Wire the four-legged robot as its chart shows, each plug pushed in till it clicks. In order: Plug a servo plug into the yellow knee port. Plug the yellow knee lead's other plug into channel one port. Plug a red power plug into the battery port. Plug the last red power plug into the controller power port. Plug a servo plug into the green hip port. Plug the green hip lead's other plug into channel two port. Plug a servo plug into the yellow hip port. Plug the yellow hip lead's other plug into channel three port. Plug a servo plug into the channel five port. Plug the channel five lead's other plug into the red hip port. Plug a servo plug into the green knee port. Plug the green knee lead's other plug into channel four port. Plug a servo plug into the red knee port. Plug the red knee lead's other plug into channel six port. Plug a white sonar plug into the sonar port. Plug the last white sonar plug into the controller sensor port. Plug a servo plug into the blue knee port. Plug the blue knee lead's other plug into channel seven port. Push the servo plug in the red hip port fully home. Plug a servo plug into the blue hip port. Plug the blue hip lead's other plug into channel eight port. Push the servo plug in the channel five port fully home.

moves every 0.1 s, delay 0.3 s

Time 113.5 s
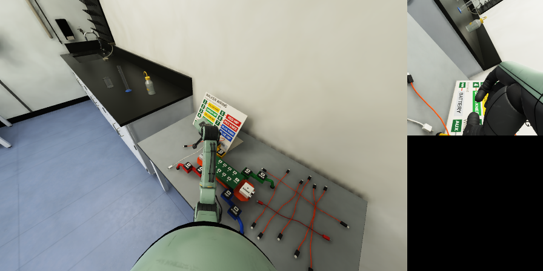C544 R494648409518590540453471584012t522534629i523578631m508553589r487548580e498656292 E500544

R483531507484508523500
R485535506484508522500
R485539506484508521500
R484543506483508520500
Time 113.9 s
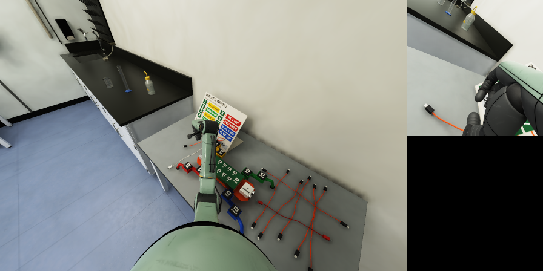C544 R482657412486597518473478594012t522534629i523578631m508553589r487548580e498651300 E500544

R485543506485507517500
R487538505491505510500
R490529503497502505500
R495515501500501501500
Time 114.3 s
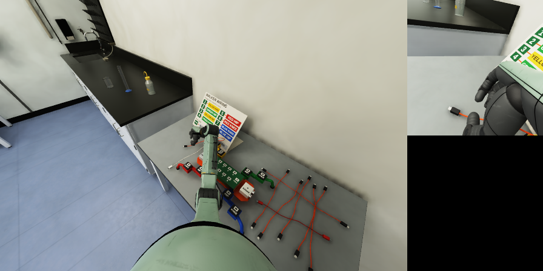C544 R474674414457590497488498599012t522534629i523578631m508553589r487548580e499648303 E500544

R499504500
hold
hold
R494504503
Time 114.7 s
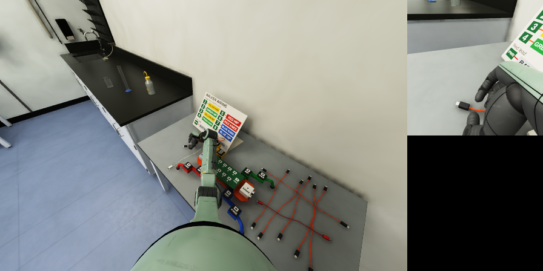C544 R470684415450587493492503600012t522534629i523578631m508553589r487548580e499647305 E500544

R488508507
R486510508
R487512507
R491514505
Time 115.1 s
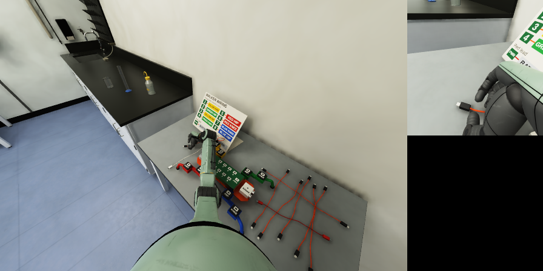C544 R468685416451587493492503600012t522534629i523578631m508553589r487548580e498647305 E500544

R496513503
R499511501
R500508500
hold
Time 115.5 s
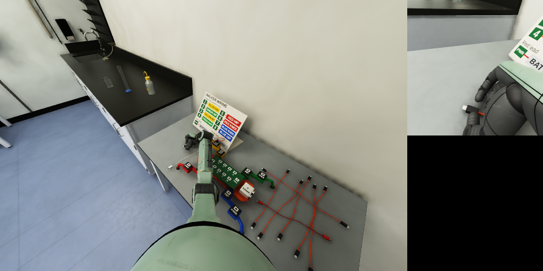C544 R463691419451587493491503600012t522534629i523578631m508553589r487548580e496645307 E500544

R500502499
hold
hold
Rt500503500i500497500
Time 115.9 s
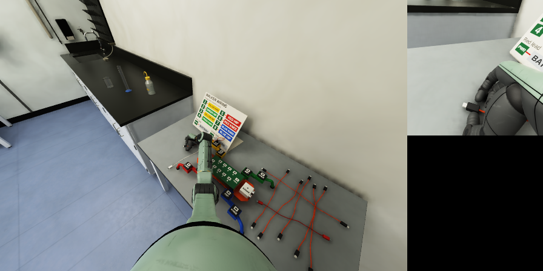C544 R463693419451587494492503600012t522534629i523578630m508553589r487548580e496645307 E500544

Rt500505500i500495500
hold
Ri500495500
Ri501495500
Rt500501500
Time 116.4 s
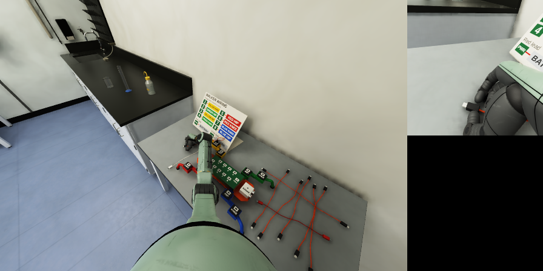C544 R463694419451587494492502600007t522538629i524575630m508553589r487548580e496645307 E500544

R500501500t500502500i501496500
Rt500503500i499500500
Rt500501499i500498499
Rt500506497i501494497m500500497r500501497
